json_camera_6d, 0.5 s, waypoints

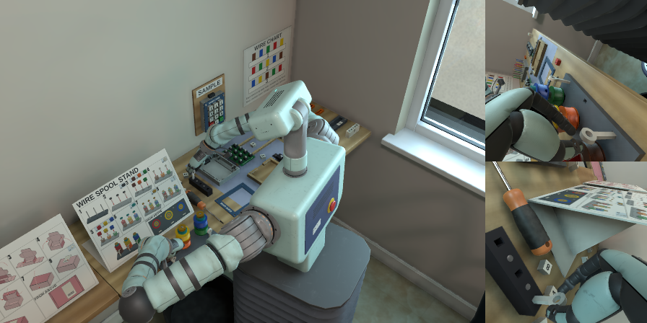R -199 40 2005, -27 51 81, -70 48 -53, 8, tips 13 24 104, 13 52 105, 5 37 59. L -236 312 1676, -27 51 82, -70 48 -53, 1, tips 12 -29 104, 13 -49 105, 5 -36 63. Base. Camera 1441, 0 -74 -67
{"right": {"position": [-0.199, 0.040, 2.005], "rotation": [0.664, 0.712, -0.230, -0.698, 0.478, -0.533], "gripper": 0.008, "thumb": [0.013, 0.024, 0.104], "index": [0.013, 0.052, 0.105], "middle": [0.005, 0.037, 0.059]}, "left": {"position": [-0.236, 0.312, 1.676], "rotation": [0.662, 0.715, -0.227, -0.699, 0.478, -0.532], "gripper": 0.001, "thumb": [0.012, -0.029, 0.104], "index": [0.013, -0.049, 0.105], "middle": [0.005, -0.036, 0.063]}, "base": [0.000, 0.000, 0.000]}

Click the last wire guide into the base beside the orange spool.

{"right": {"position": [-0.197, 0.015, 1.959], "rotation": [0.664, 0.712, -0.230, -0.698, 0.478, -0.534], "gripper": 0.000, "thumb": [0.014, 0.036, 0.101], "index": [0.015, 0.041, 0.102], "middle": [0.006, 0.037, 0.054]}, "left": {"position": [-0.281, 0.296, 1.608], "rotation": [0.662, 0.715, -0.227, -0.699, 0.478, -0.532], "gripper": 0.002, "thumb": [0.013, -0.029, 0.104], "index": [0.013, -0.050, 0.105], "middle": [0.005, -0.036, 0.062]}, "base": [0.000, 0.000, 0.000]}
